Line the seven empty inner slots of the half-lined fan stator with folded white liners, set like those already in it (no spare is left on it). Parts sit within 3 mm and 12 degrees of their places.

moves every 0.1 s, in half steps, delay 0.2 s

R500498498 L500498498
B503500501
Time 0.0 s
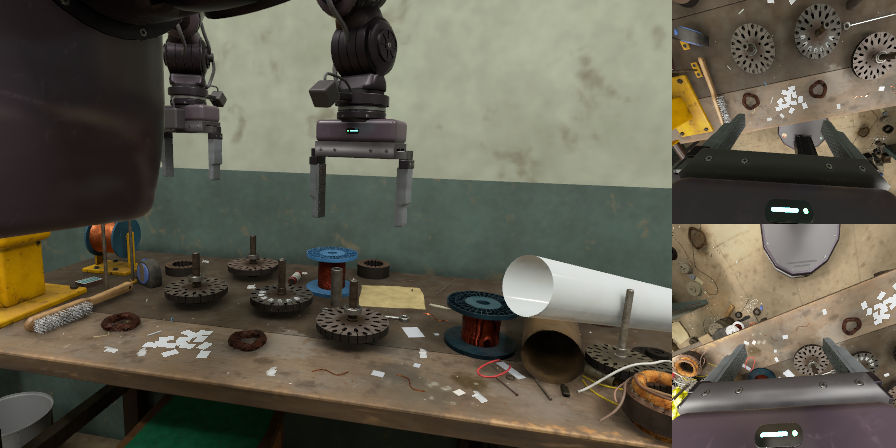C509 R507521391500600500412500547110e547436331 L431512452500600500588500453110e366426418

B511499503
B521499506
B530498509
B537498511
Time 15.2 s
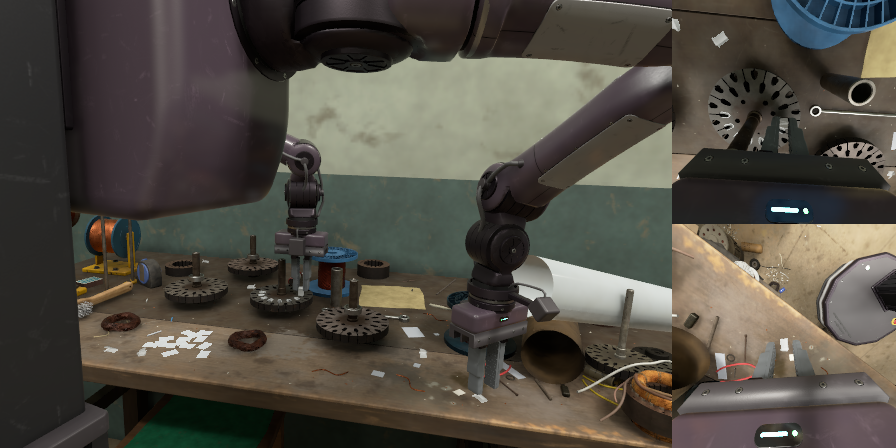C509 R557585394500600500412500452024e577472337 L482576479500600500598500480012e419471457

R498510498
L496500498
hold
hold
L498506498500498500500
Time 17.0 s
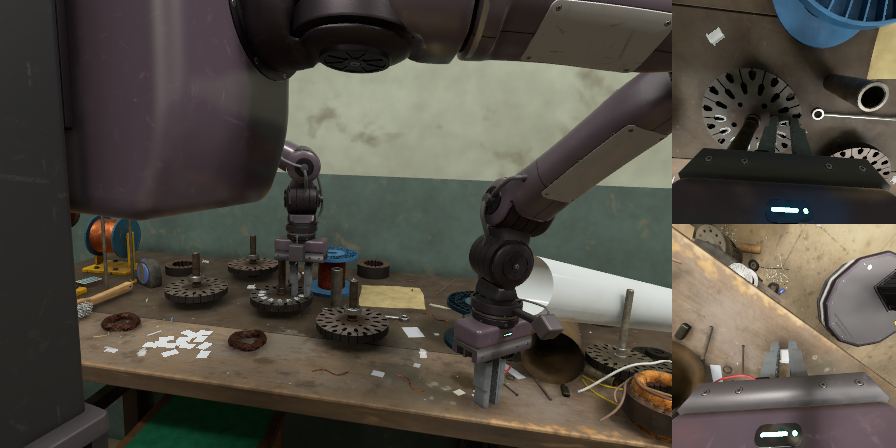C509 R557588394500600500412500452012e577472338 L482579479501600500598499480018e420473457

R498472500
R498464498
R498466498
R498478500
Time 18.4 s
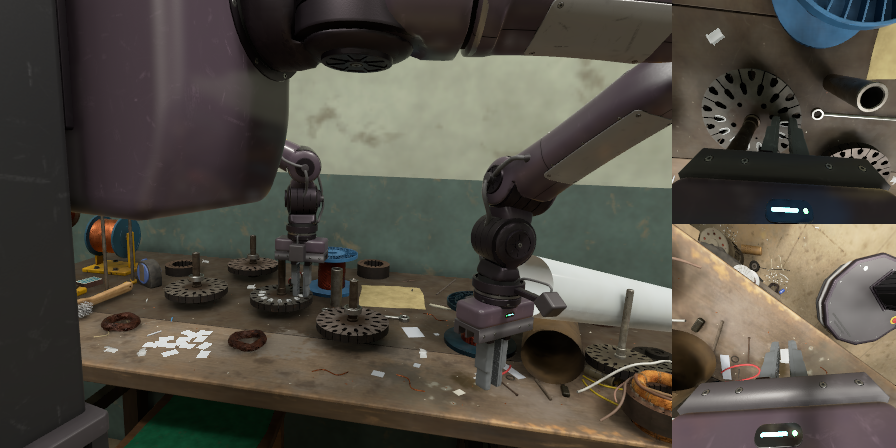C509 R558581394500600500412500452012e577470335 L482579479500600500598500480012e420473457

hold
hold
R498494498 L498496498500500500503
R498478498 L500482498
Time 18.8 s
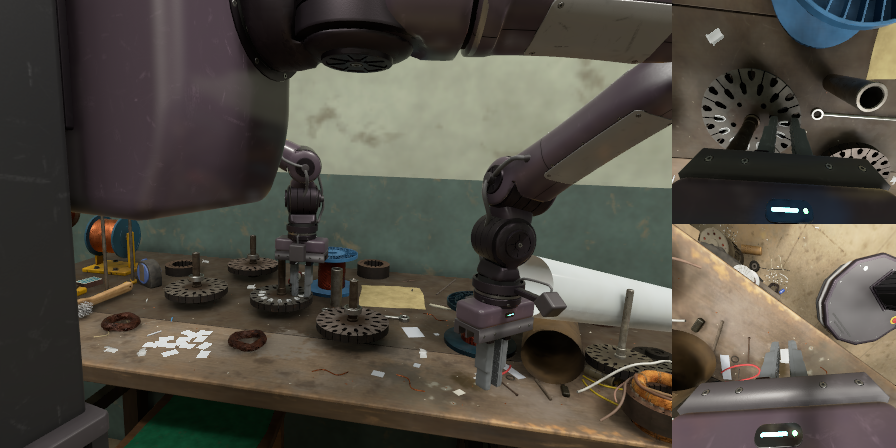C509 R558581394500600500412500452012e577471335 L482579479500600500598500480018e420473457

R496458502 L504462496498506496500
R483440519498494506500 L511440487495526482500
R469430544497486512500e502478538 L519424479490550467500e437454518
R451440571495476520500e501478576 L522418474491564454500
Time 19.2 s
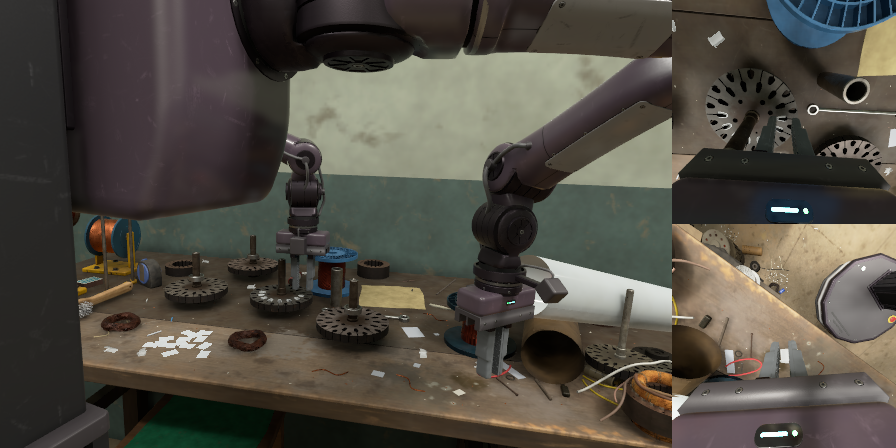C509 R556573395498600500413498451012e577469333 L484571478506600498596494472021e416469458

R438458592496470528500e497484602 L524418472495572446500
R432468599498466532500 L526418472500574442500
R432466599500466532500 L528416470508570439500
R432466597502468532500 L528420468512562441500
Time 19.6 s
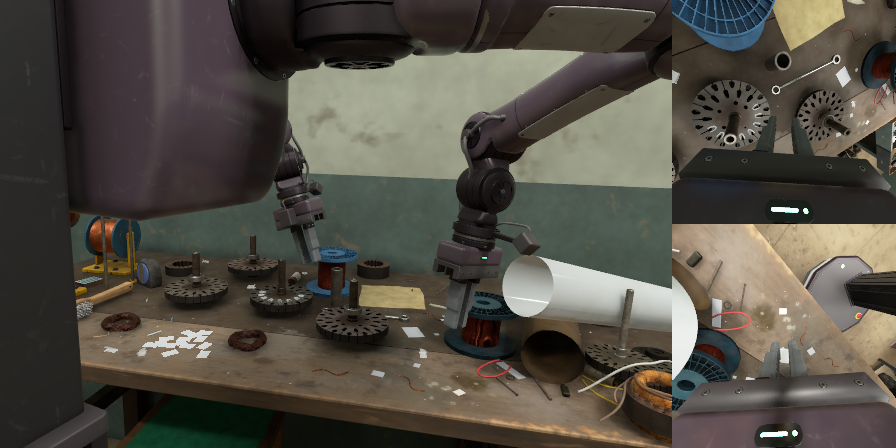C509 R544563414479598494428481434012e576465352 L490553472538591483560462430021e397462460

R430466595502468534500 L526432470514552445500
R428466593504468536500 L525462476512534461500e480504497
R426466593508468536500 L521492483507518480500e502510502
R426466593510470537500 L513502489503508492500e508510503
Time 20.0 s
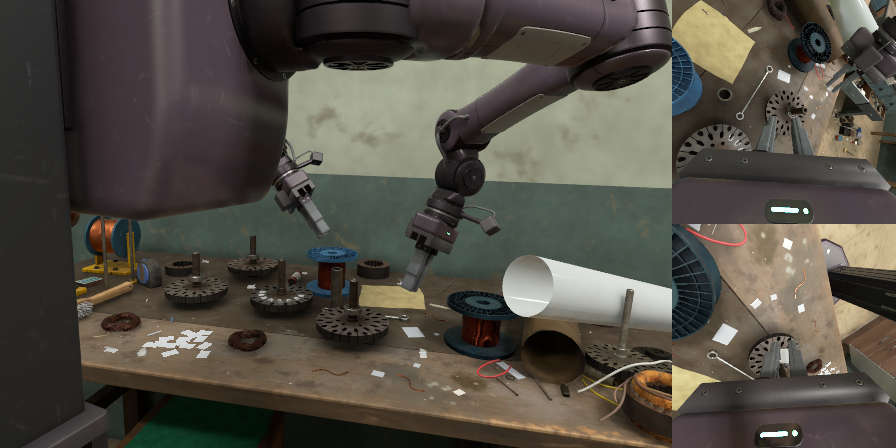C509 R529555435457590488453466418012e568465374 L496540466561574472513456411021e385462459

R426468589510472537500 Le506508502
R427468585512474535500 L500498498
R433474575514478531500
R447488548511486521500 L498498498
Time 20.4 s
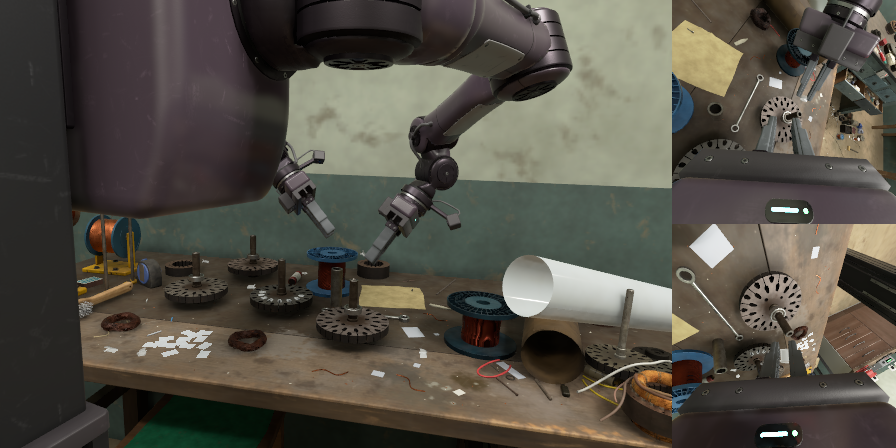C509 R513548455437576482483464408012e552466395 L498540465563572471508457410021e386463459

R461504519505494512500
R480506501502498506500
hold
hold
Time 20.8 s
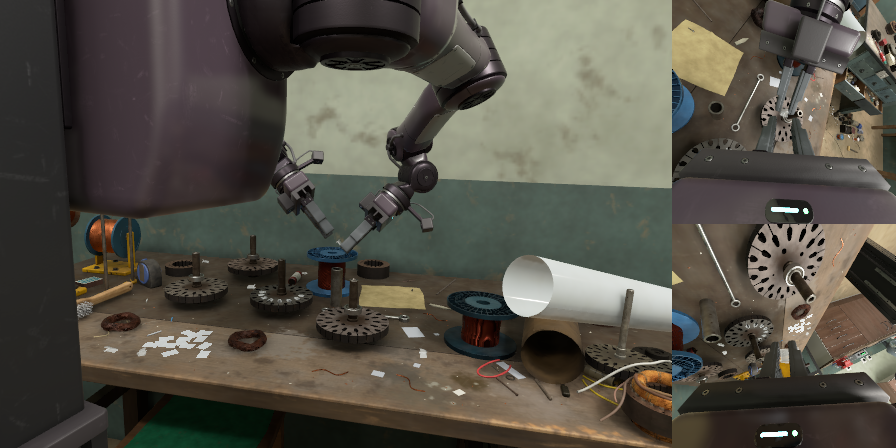C509 R504548463431569480494467406012e542468403 L498540465563572471508457410021e386463459

hold
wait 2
R500500494
R499500492 L502500496
hold
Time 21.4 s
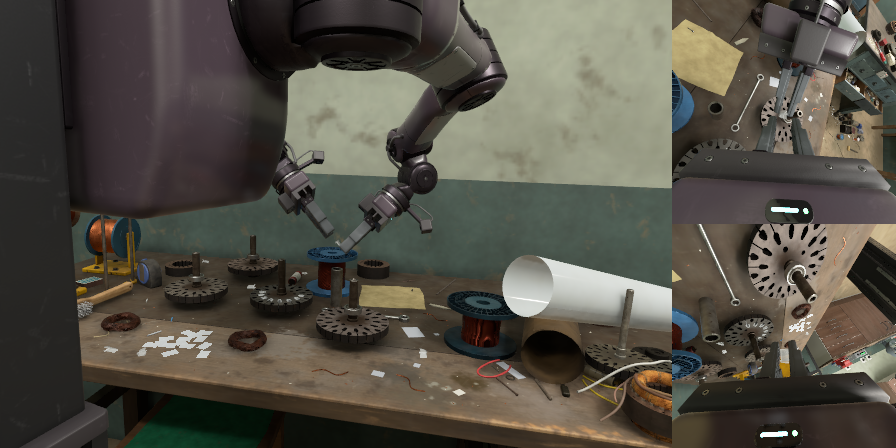C509 R504548463430569481494467406012e542468403 L498540465563572471508457410021e386463459

R499498492
hold
hold
R498498496 L506506496502500500500
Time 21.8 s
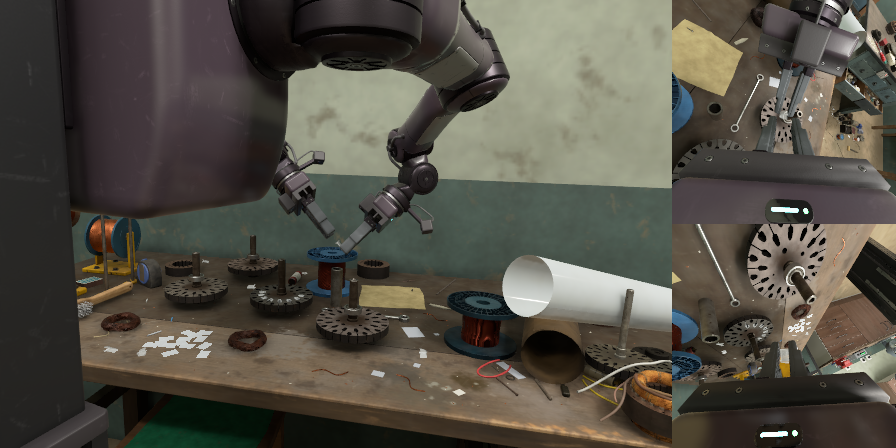C509 R504548462430569481494467406012e543468402 L498540465563572471508457410021e386463459

L514514493504502500500
L517518491
L517518491
L513512491
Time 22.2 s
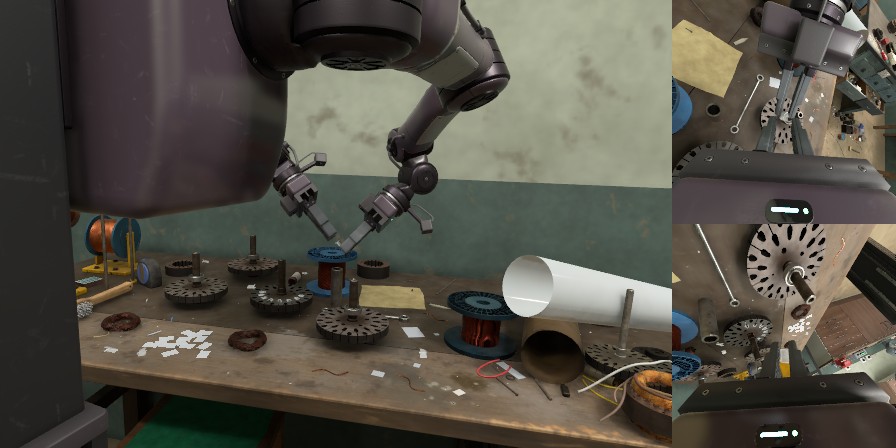C509 R504548462430569481494467406012e543468402 L500542465562573471507458409021e389465460

L506504494500500500488
L502500496
L500500498
hold
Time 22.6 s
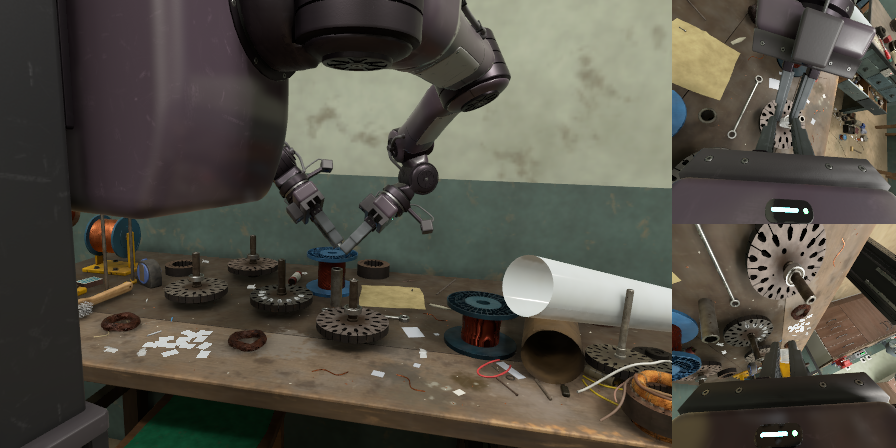C509 R504548462430569481494467406012e543468402 L502545463562573471507458409021e391466460

hold
hold
R498498494500500500512 L498498498502498500497
L498498498502498500497
L500498500500500500497
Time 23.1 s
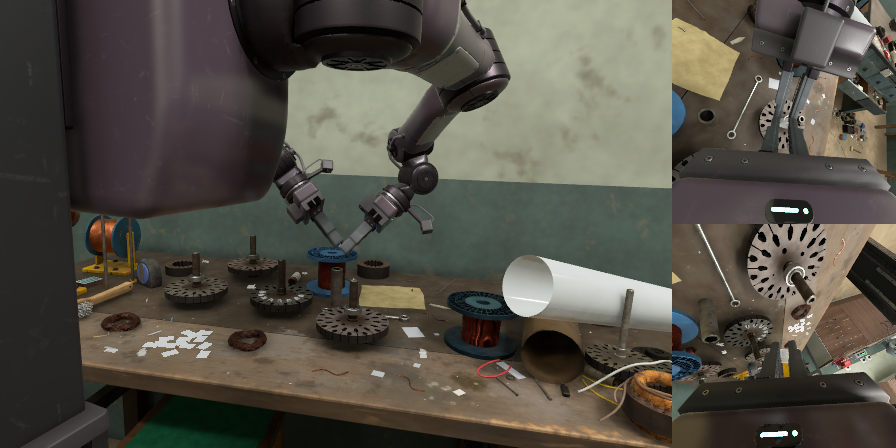C509 R504548462430569481493467406012e543468402 L503545463562573471507458410012e390466460

L500500500500500500497
L500500500500500500497
L500498498500500500497
R500496496 L498496498502500500497
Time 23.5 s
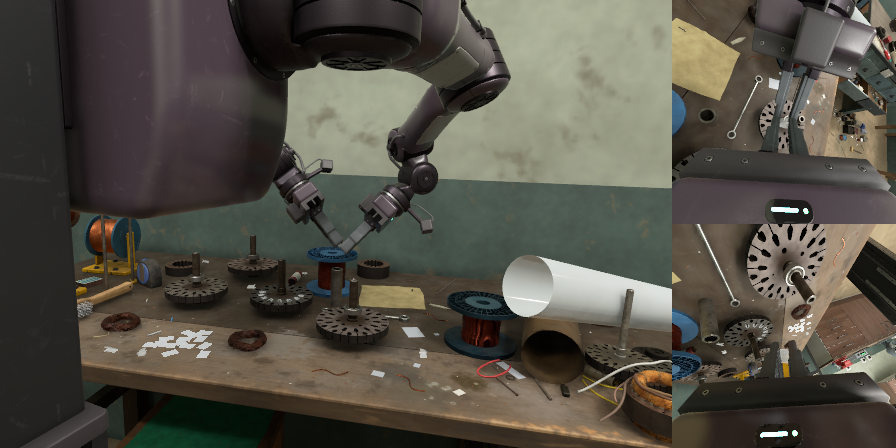C509 R504548462430569481493467406024e543468402 L502545464563573472508458409012e391466460

R512486495502498498500 L488486503504502500497e498482500
R521478489508494497500 L477478514508508499497e494474498
R517482461522480493500 L474486534522524501497
R508490431535464488500 L479500547536540502497
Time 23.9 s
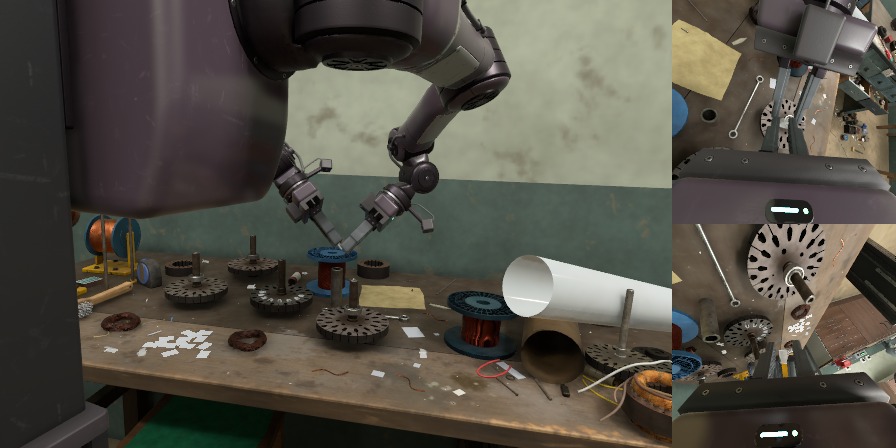C509 R506546462431570481494469405024e545466401 L501543465562573472506460409012e389463460

R504494414545452483500e577486423 L484508557546552501505
R508498403551440479500 L482514565552564503500
R514510403551432477500 L476518570554572504500
R526526414546426475500 L472518566555576506500e564482494
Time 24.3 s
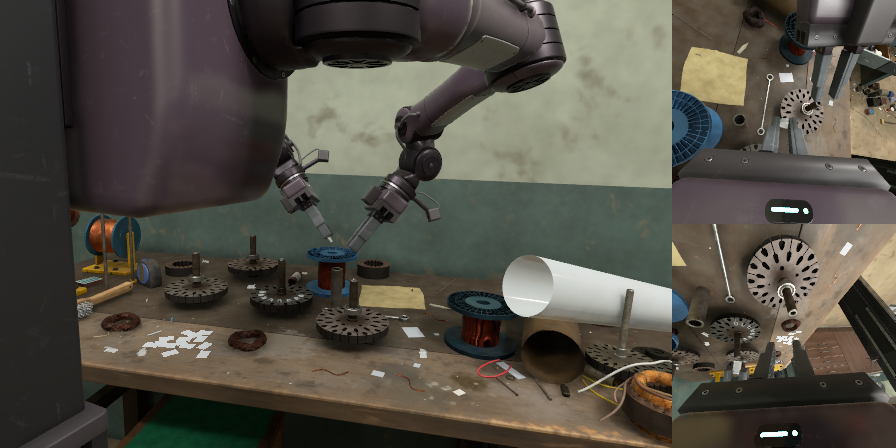C509 R509544447444582484521496402024e562462384 L496544476553581475475487404012e397455459

R544542431542424473500 L464520556553580507500e546502497
R563558450536424472500e514496473 L455520543547584509500e536506498
R578570467530424470500 L448520529543586511500e524506498
R585576478522428472500 L439520514539586514500e510504499
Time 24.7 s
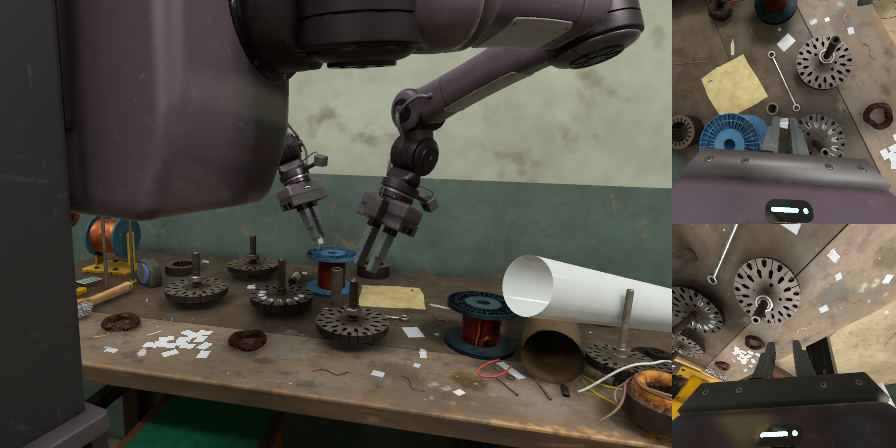C509 R517552431469595492571517432024e568458373 L489548490536592483425518436012e407452459

R583574487518434473500 L430520499533588514500e496500500
R575572489514440475500e498522504 L423518489529590516500e486504503
R558564492509454479500e502540504 L419522481525592518500e480510503
R530552496503476488500e500546502 L418532479519592521500e486510503
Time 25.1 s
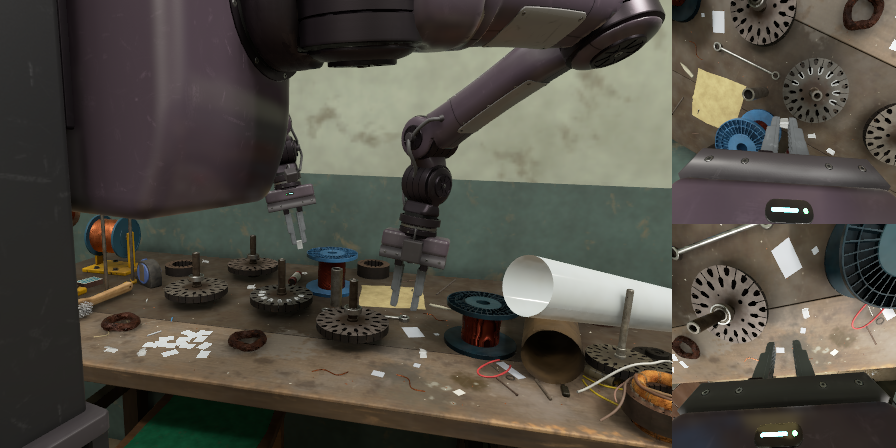C509 R535569427492600498598507480024e569460372 L476553492518598492402518501012e404452459

R510536497502492496500e498538504 L433548482513574519500e494524504
R502516498 L463568488507542512500e508540505
L491574491502516504500e522548505
L507558490
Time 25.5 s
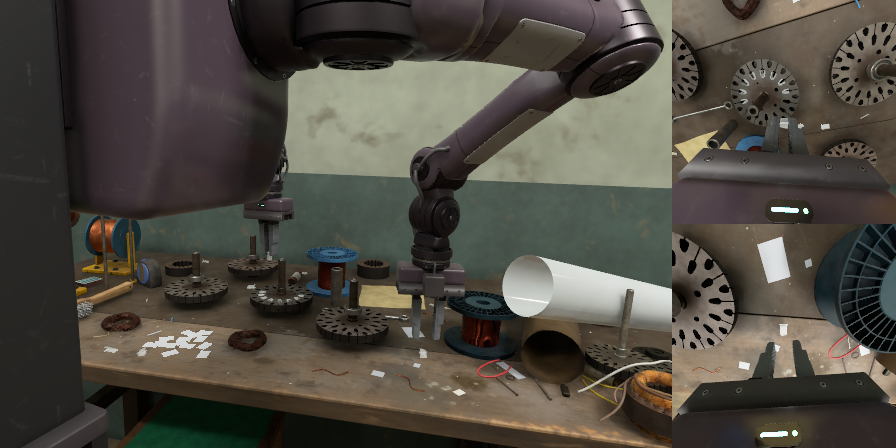C509 R541579426500600500600500497024e570467372 L461562489501600499418501558012e402457460

L509534489502500500500
L504514494
L500502496
hold
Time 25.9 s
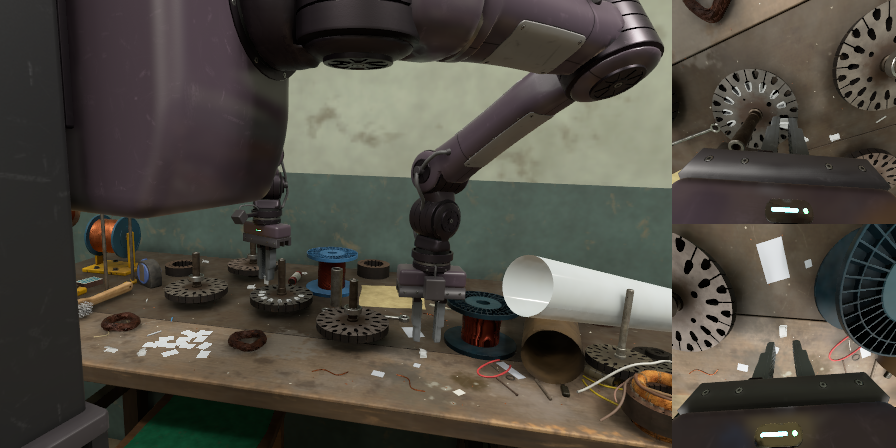C509 R541579426500600500600500496024e570467371 L462573487500600500421500561012e405462460

hold
hold
hold
R498498502
hold
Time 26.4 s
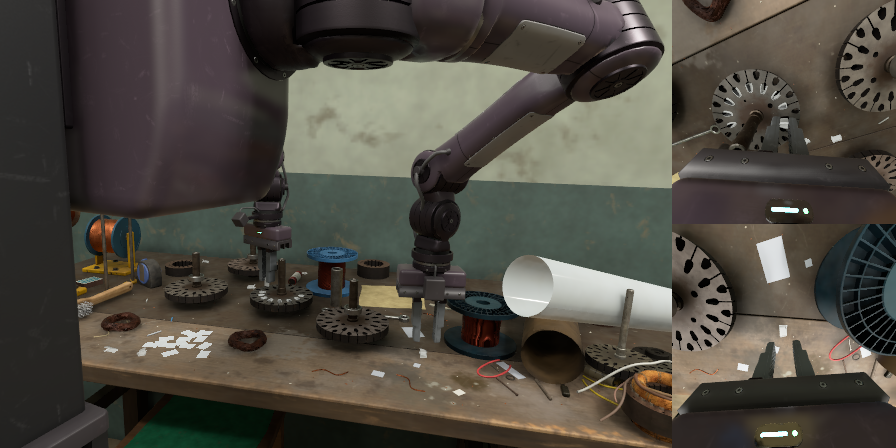C509 R541579426500600500600500496024e570467371 L462573487500600500421500561012e405462460

hold
hold
R498512498500502500500 L500504502498500500500
R498524498500506500500 L500510506498500502500
R498530500500506500500 L500512502498500502500
